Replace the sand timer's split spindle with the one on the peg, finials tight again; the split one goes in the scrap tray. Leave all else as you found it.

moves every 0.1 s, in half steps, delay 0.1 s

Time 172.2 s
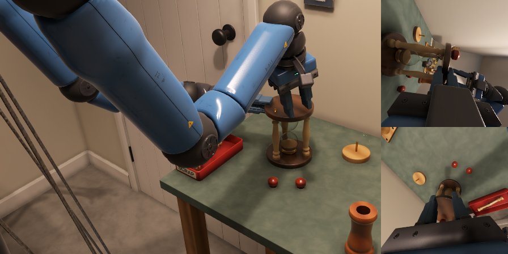C531 R545632475516597516409521464035e486600410 L534640500590500455500400500013e423603486

R500524473496466498500
R499528478493466500500
R499534481491466502500
R498536484490466503500
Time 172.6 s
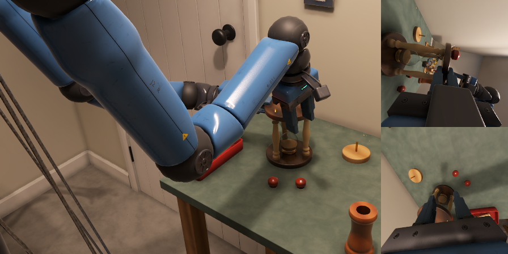C531 R545638470514598517422522441041e483603405 L534640500590500456500400500013e423603486

R497538490490466503500
R497542492491466502500
R497544492491466502500
R498546491491466502500
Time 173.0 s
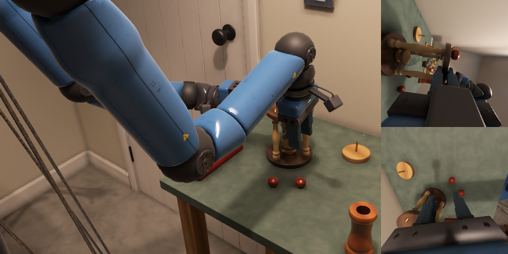C531 R544647467508599513441515421041e484603404 L534640500590500456500400500013e423603486

R500544493491466502500
R498544494491466502500
R498544494492466503500
R498544494492466503500
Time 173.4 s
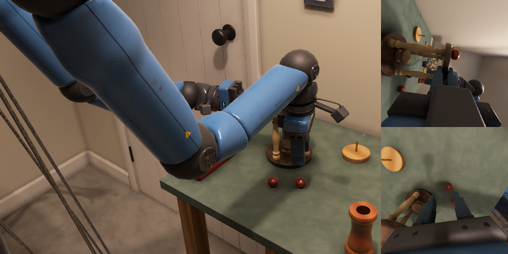C531 R544658466503600507464508407041e485602405 L534640500590500456500400500013e423603486

R500542493491468502500
R498540494491470502500
R499528496494478502500
R500516497496486501500
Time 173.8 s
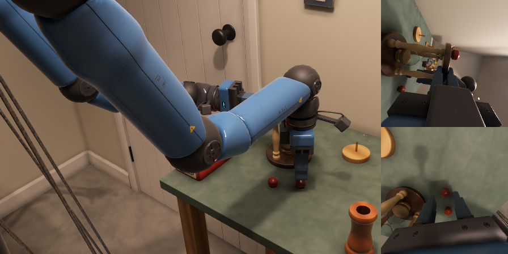C531 R544667464500600501487501401041e487601407 L534640500590500456500400500013e423603486

hold
hold
hold
R499508498
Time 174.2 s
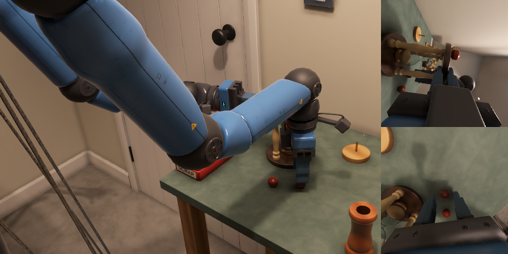C531 R544668464500600500491500400041e488600408 L534640500590500455500400500013e423603486

R499516498
R500524500
R500526500
R499524498
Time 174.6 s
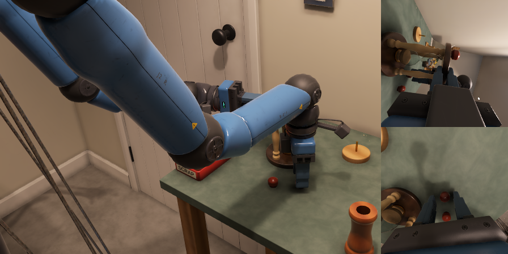C531 R544673464500600500491500400041e488600409 L534640500590500455500400500013e423603486

R500518500
hold
R500500500
R500500500502500499460
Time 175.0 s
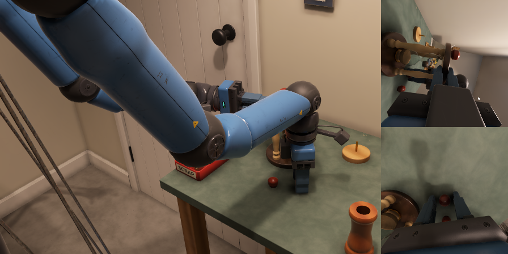C531 R544676464500600500491500400041e489599409 L534640500590500455500400500013e423603486

R499500498500500500460
R499498498500500500460
R500498500500500500464
hold
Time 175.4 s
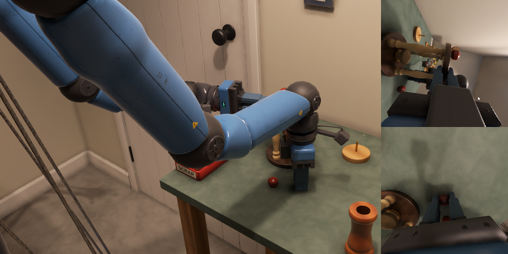C531 R544676464500600500491500400024e488600409 L534640500590500455500400500013e423603486

hold
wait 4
R500488500502496499500
R501470502502492496500
R502446503504486492500
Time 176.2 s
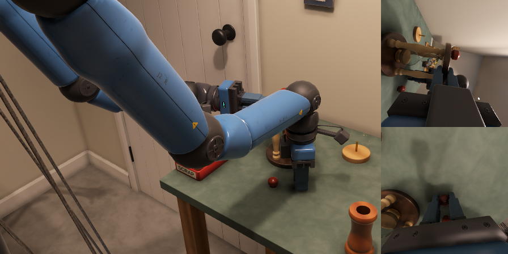C531 R544675464500600501492501400024e488600408 L534640500590500455500400500013e423603486

R502424503507482490500
R505410506509478488500
R506406511508476487500
R505404514508476487500
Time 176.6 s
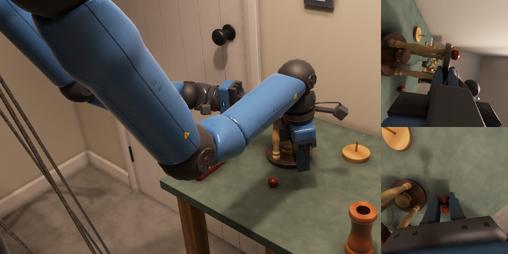C531 R545659465508600506506506400024e484603405 L534640500590500455500400500013e423603486

R505404514508476487500
R509408523509476488500
R513420535507474490500
R514446542498472497500
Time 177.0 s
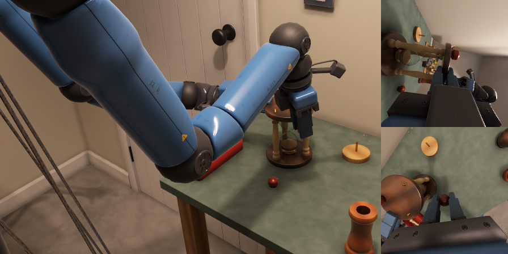C531 R546638469516598515525511404024e483603405 L534640500590500456500400500013e423603486

R513470545488472507500
R514488549484474512500
R514498556484474512500
R514500556484476512500
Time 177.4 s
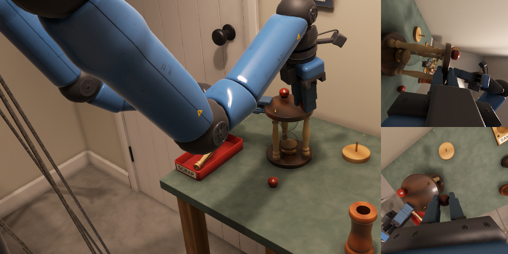C531 R550630479510599511545506411024e492595416 L533640500590500456500400500013e423603486

R515500551486480511500
R512500536490484507500
R507500522495490504500
R502500509498496501500
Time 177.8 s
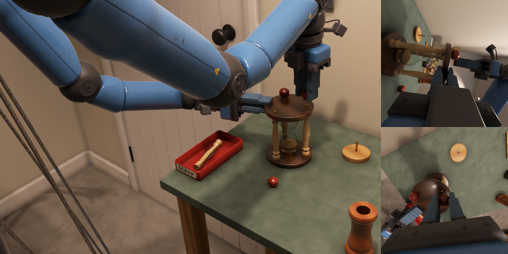C531 R553630490501600501558501419024e501582429 L534640500590500455500400500013e423603486

hold
hold
hold
R500510500
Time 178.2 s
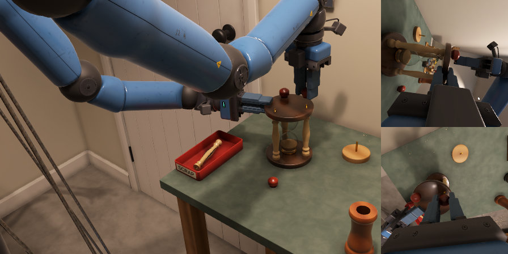C531 R553630491500600500560500420024e501581430 L533640500590500455500400500013e423603486

R500520500
R500524500
R500522500
R499518498
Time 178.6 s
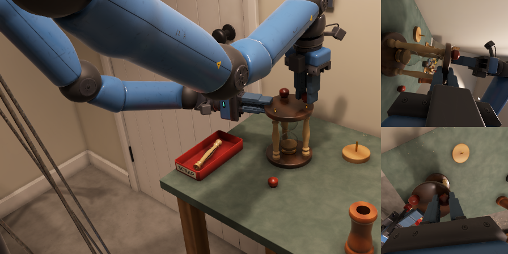C531 R553634491500600500560500420024e501581430 L533640500590500455500400500013e423603486

R499514498
R500508500
R500502500500506500500
R500502500500546500500
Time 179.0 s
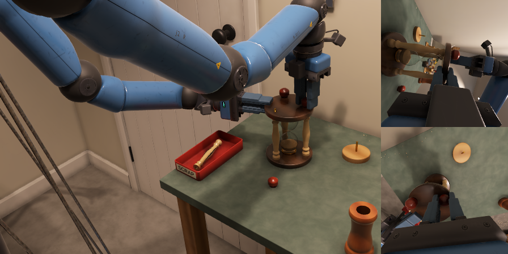C531 R553637491500600500560500420024e501581430 L534640500590500456500400500013e423603486

R500502500500588500500
R500502500500606500500
R500502500500608500500
R500502500500608500500
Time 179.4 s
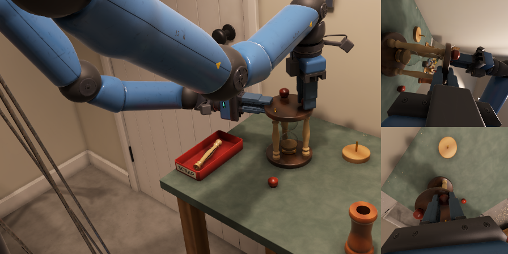C531 R553637491500600500509500400024e501581430 L534640500590500456500400500013e423603486

R500502500500610500500
R500502500500610500500
R500502500500610500500
R500502500500610500500
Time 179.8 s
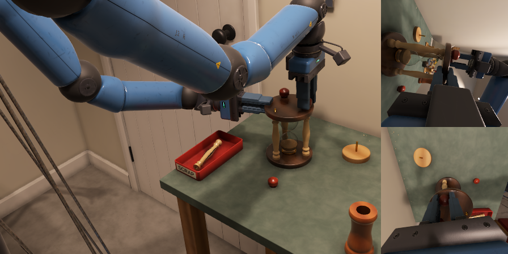C531 R553637491501600500433500426024e501581430 L534640500590500456500400500013e423603486

R500502500501610502500
R500502500501608502500
R500502500500608500500
R500502500500610500500
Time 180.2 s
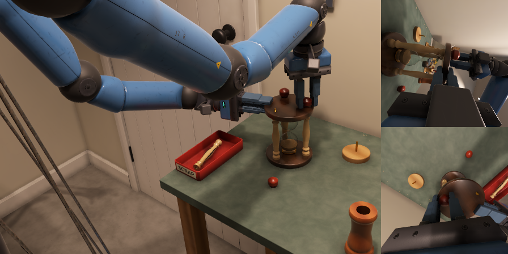C531 R553637491500600500400500500024e501581430 L534640500590500456500400500013e423603486

R500502500500610500500
R500502500500610500500
R500502500500610500500
R500502500500608500500
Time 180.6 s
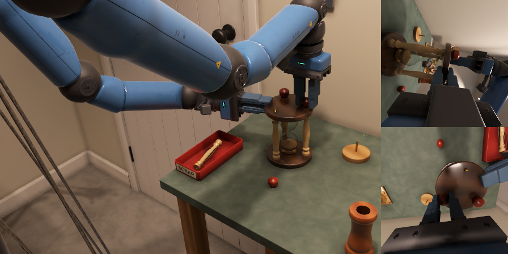C531 R553637491500600500433500574024e501581430 L534640500590500456500400500013e423603486

R500502500500608500500
R500502500500610500500
R500502500500610500500
R500502500502610499500
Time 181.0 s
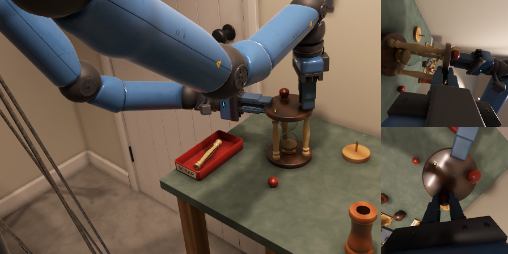C531 R553637491500600500509500600024e501581430 L534640500590500456500400500013e423603486

R500502500502610499500
R500502500500610500500
R500502500500610500500
R500502500502610499500
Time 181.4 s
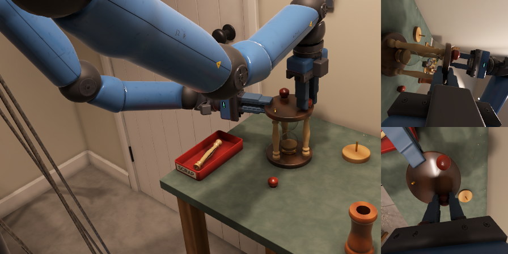C531 R553637491500600500580500560024e501581430 L534640500590500456500400500013e423603486

R500502500502608499500
R500502500500608500500
R500502500500602500500
R500502500500564500500
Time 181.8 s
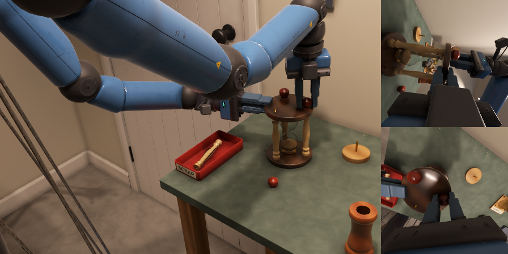C531 R553637491500600500598500481024e501581430 L534640500590500456500400500013e423603486

hold
R500502500500504500500
hold
R500502500500502500510
